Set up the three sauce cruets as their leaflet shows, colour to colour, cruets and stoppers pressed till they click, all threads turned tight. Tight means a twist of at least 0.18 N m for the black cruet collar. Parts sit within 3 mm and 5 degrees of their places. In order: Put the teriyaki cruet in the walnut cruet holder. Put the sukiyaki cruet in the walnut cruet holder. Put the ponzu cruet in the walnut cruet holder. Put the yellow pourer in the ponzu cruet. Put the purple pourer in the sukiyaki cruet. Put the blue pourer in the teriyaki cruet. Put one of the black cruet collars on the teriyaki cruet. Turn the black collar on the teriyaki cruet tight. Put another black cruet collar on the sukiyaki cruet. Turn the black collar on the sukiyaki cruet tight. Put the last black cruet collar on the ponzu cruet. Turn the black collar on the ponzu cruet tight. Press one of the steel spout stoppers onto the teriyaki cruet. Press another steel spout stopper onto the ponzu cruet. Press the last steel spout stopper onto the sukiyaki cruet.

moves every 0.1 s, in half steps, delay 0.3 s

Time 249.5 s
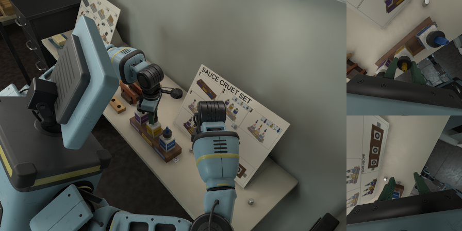C547 R527687372500600500470500405050e525655298 L481696423500600500468500405034e418648468

L500506500500610500500
L499506498500610500500e506514500
L499506498500610500500
L499506498500610500500
L499506498500610500500e504516501
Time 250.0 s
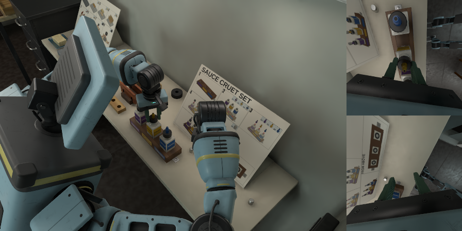C547 R527688372500600500470500405050e525655298 L481697423500600500402500478034e419654469

L499506498500610500500
L499506498500610500500
L499506498500610500500e503512501
L497506499500608500500
L497506499500610500500
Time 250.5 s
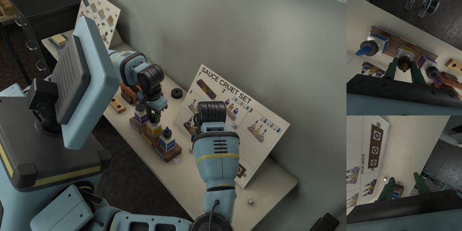C547 R527688372500600500470500405050e525655298 L481697423500600500430500571034e420657469

L497506499501608502500
L497506499501588502500e503506501
L497506499499562503500
L497506499501534502500
hold
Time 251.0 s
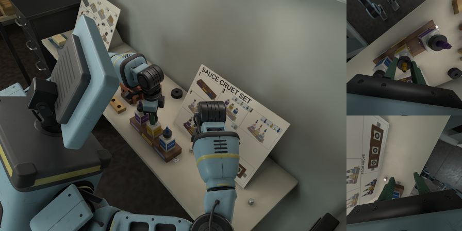C547 R527688372500600500470499405050e525655298 L481697423501600500520500598034e421661469

hold
L498506501498480501511
L498506501498454501500
L498506501501424502500e493474498
L500500500501402502500e489460500
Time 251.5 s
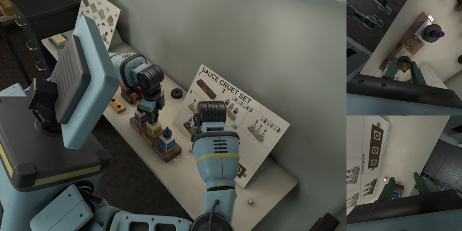C547 R527688372500600500470500405050e525655298 L481697423501600500539500592034e421661468

L500496500500394500500
L500500500500392500500e494482500
L500502500500392500500
L500498500502390499500
L500500500500392500500e495480498
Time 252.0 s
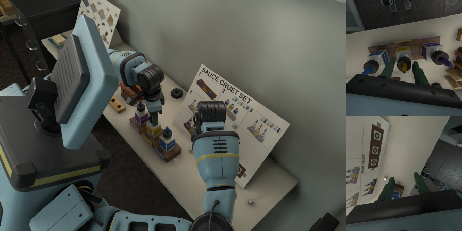C547 R527687372500600500470500405050e525655298 L481697423500600500460500592045e420656469

L500500500500392500500
L500498500500392500500
L500500500500392500500e495484498
L500500500500392500500
L500500500500392500500e496480495
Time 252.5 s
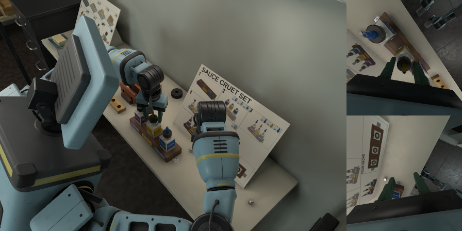C547 R527688372500600500470500405050e525655298 L481697423500600500401500515045e419651468

L500500500500390500500
L500500500500390500500
L500500500500392500500
L500498500500392500500
L500500500500394500500
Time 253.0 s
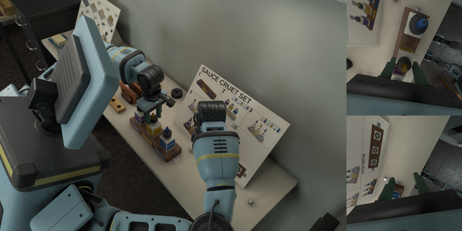C547 R527687372500600500470500405050e525655298 L481698423500600500435500424045e418646467

L500500500500392500500e494478494
L500500500500390500500
L500500500500392500500e493476492
L500500500500392500500
L500498500502394499500e494472487
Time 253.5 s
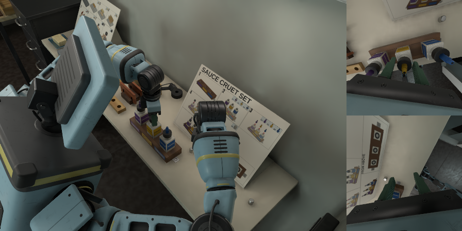C547 R527688372500600500470500405050e525655298 L481697423500600500531500405045e417642466

L500500500499392498500
L500500500499392498500e493470486
L500500500500392500500
L500498500500396500500
L500500500500414500500
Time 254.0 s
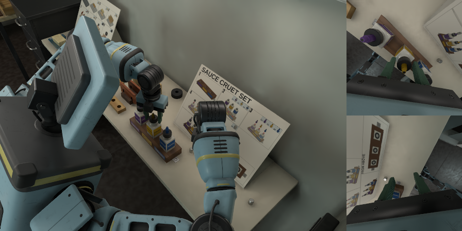C547 R527688372500600500470500405050e525655298 L481698423500600500597500476045e415636463

L500500500500444500477e496482489
L500500500500490500500
L500500500500536500500
L500500500500574500500
L500500500500598500500e503524516
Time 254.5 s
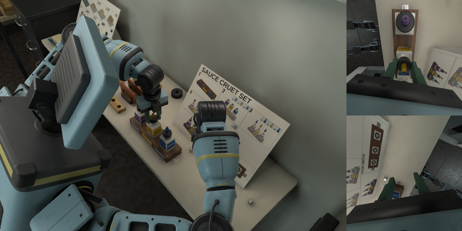C547 R527687372500600500470500405050e525655298 L481697423500600500588500547035e414630459

L500500500500608500500
L500500500500608500500e505528515
L500500500500608500500
L500500500500610500500e504524511
L500500500500610500500
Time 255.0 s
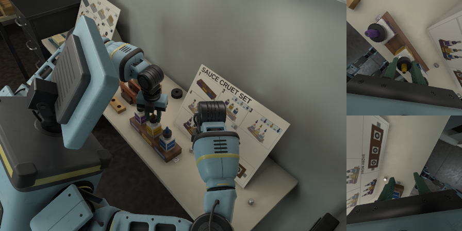C547 R527688372500600500470500405050e525655298 L481698423500600500596500471034e415635463

L500500500500608500500e505522509
L498500501501608502500
L498500501501610502500
L498502501500612500500e505520507
L498502501500612500500
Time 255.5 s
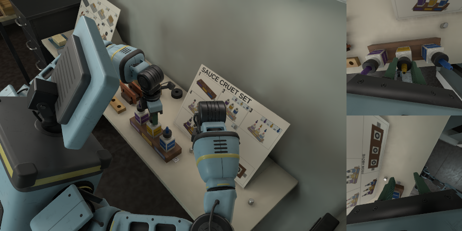C547 R527687372500600500470500405050e525655298 L481698423500600500525500403034e416642466

L498502501501608502500
L498502501501610502500e507518502
L498502501500610500500
L498502501500610500500
L498502501501610502500e503518503
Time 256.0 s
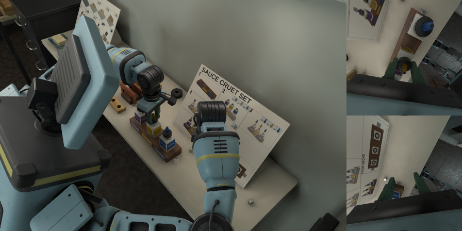C547 R527688372500600500470500405050e525655298 L481698423500600500430500429034e418648468

L500502500501612502500
L500502500500610500500e504512501
L500502500500610500500
L500502500500608500500
L500502500500612500500e506518500
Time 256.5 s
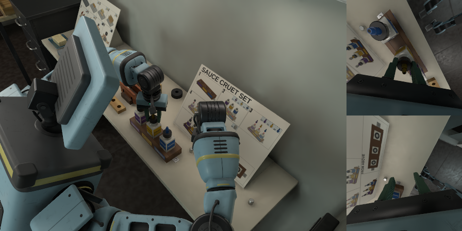C547 R527688372500600500470500405050e525655298 L481698423500600500403500524034e419653468

L500502500500610500500
L500502500500610500500e501510502
L500502500500610500500
L500502500500606500500
L500502500500588500500
